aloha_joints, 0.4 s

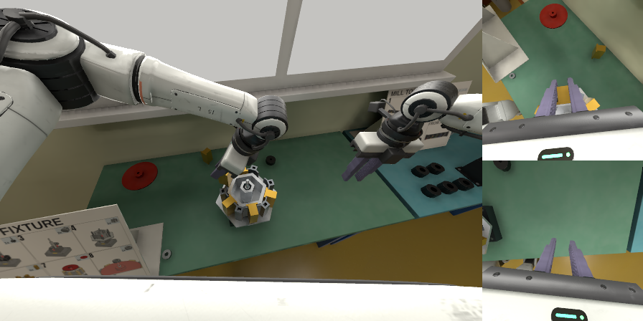R joints 97 68 -105 109 -90 82 -140, 423 -345 177, 0 0 -100, 0 -100 0, 31. L joints 102 3 -110 95 -89 98 -18, 422 77 200, 15 47 -87, 96 -30 0, 24. Torso joints 403. Base. Head 1 52. Camera 145 1 605, 62 1 -79, 2 -100 0
[1.773, 0.049, -1.917, 1.660, -1.552, 1.717, -0.309, 0.18, 1.699, 1.186, -1.828, 1.896, -1.570, 1.427, -2.440, 0.24, 0.403, 0.000, 0.000, 0.000, 0.016, 0.907]

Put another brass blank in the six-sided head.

[1.693, 0.027, -1.977, 1.633, -1.622, 1.658, -0.286, 0.00, 1.699, 1.187, -1.828, 1.897, -1.571, 1.427, -2.439, 0.24, 0.403, 0.000, 0.000, 0.000, 0.016, 0.906]
